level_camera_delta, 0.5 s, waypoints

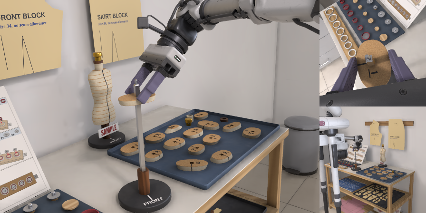R -61 190 703, -62 71 -34, -48 1 88, 55. Base. Camera 1213, -2 30 95, 100 5 0

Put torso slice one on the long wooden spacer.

R500610500500499500495 B499500500
